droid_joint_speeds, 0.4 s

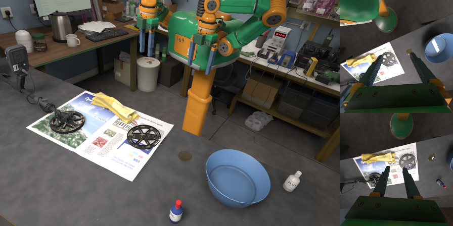R joints 133 14 -102 84 130 -95 67, 329 -39 360, 1 -2 -100, -1 100 -2, 37. L joints -5 137 44 127 -34 84 -124, 228 162 348, 0 0 -100, 0 100 0, 80. Torso joints 881. Camera 898 605 721, -61 -50 -61, -70 71 11

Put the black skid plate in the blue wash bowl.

[-0.19, 0.31, -0.24, 0.73, -0.51, 0.34, 0.05, 0.55, 0.00, 0.00, 0.00, 0.00, 0.00, 0.00, 0.00, 0.00, 0.000]
